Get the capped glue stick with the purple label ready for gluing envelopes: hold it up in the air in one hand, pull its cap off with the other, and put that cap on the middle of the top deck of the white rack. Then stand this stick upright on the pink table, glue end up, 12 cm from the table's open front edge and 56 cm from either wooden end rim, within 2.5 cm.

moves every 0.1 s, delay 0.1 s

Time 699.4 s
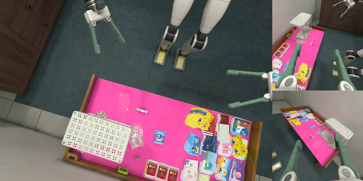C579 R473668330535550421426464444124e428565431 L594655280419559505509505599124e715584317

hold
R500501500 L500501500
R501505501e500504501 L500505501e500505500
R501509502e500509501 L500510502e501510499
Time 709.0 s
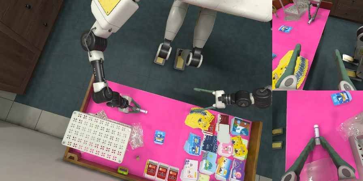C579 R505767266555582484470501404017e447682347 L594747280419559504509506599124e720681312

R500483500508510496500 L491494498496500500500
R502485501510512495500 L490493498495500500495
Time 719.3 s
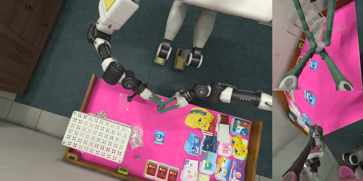C579 R538721274570561463475569568017e449694363 L534732263421547461510573567016e663664265

R501487513
R491484503499498505500e488484492
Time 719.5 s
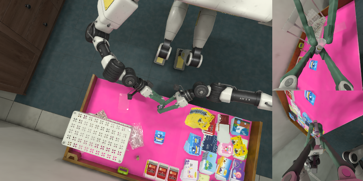C579 R538718277570561463476569568017e447693364 L534732263421547461510573567016e663664265

R479482491497496511500e482468478
R471480483496495514500e482461471 L503502499503500500500
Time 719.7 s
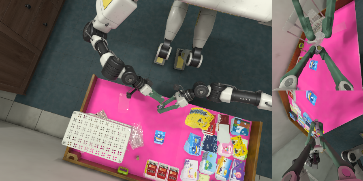C579 R534714275566566463468569566017e443687359 L534732263421547461510573567016e663664265

R468478481496495516500 L506504498505500499500
R467477481495495516500e488460472 L508504497506500499500
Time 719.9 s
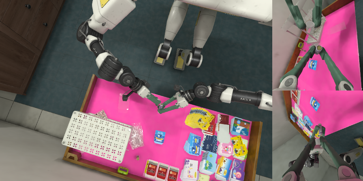C579 R527709271559572463458567562017e440679353 L536733263421549463510571570016e664663264

R468477482495494516500e484451476 L509505497507500498500
R468477482496495516500e483444479 L510506497509500498500
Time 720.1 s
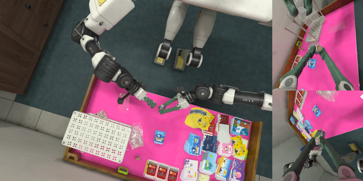C579 R520704267552577463448563557017e437668348 L538734262421551465511567573016e666662264

R467477481496496516500e486443482 L511506496510500498500
R467478481495495517500e489444486 L512507496510501498500
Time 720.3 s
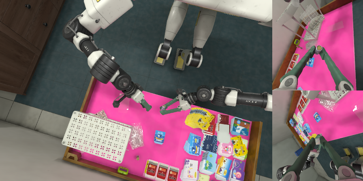C579 R512699263544581462438558553017e434656344 L540735261422555469511561578016e668659263

R466478481495495517500e492445489 L512508496510500498500
R464479480495495517500e495447492 L512508496510500498500
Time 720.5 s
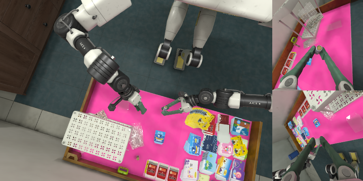C579 R505694259535585460429552548017e432644342 L543737260423558473512555583016e671657263

R463482479495495517500e498450494 L512508496511500497500
R462486478495495517500e500454496 L512509496511500497500
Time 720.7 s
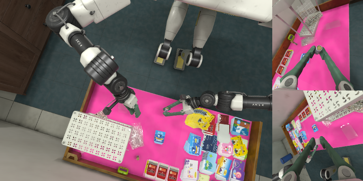C579 R497690254525587458421544543017e431632340 L545739259424561478513548587016e672655263

R461489477495495517500e502462497 L512509496511501498500
R460493477494495517500e503477497 L511510497511501498500
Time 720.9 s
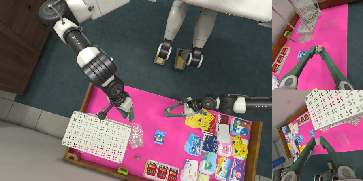C579 R488688249516588456415535539017e432624340 L548741259425564483514540590016e674654263

R460496477494495517500e503488497 L511510496511500498500
R460501477495495517500 L510512497510500498500
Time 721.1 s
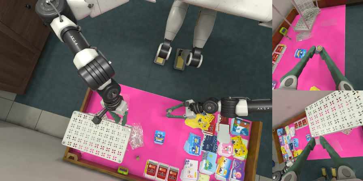C579 R479687244507588453409525534017e432621339 L550743258426566489515532594016e674653263

R461503477495495517500 L509512497510500498500
R462507477494496516500 L508513498511500497500
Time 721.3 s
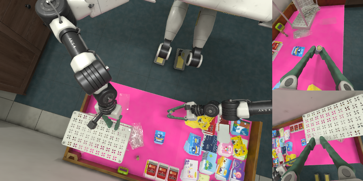C579 R470688239498587450405515529017e433620338 L552746257427568494515525596016e675653263

R463510478494496516500 L507512498511500498500
R467513481496497511500 L506512498510500498500
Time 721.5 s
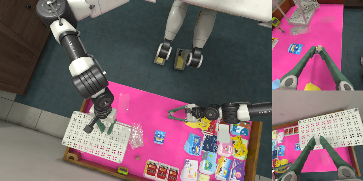C579 R462690234490584446403504525017e433621337 L554748257428569500515516597016e674653263

R473515483497498505500 L505513499509500498500
R479514487 L503512500508500498500
